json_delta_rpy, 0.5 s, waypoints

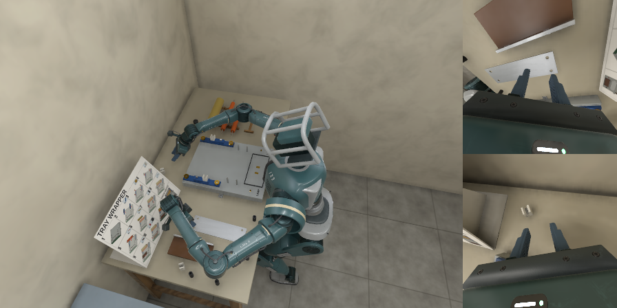R 680 -98 94, 54 25 -81, 38 -92 -4, 40. L 454 255 111, -21 -15 -97, 82 -56 -9, 40. Base. Camera 64 760 1334, 20 -59 -78, -97 -26 -5

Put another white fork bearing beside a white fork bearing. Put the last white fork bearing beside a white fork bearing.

{"right": {"position": {"x": 55.7, "y": 62.9, "z": -19.7}, "rotation": {"roll": 0.4, "pitch": -4.5, "yaw": 7.0}}, "left": {"position": {"x": -9.7, "y": 146.2, "z": -29.9}, "rotation": {"roll": -9.6, "pitch": 2.4, "yaw": -18.2}}}
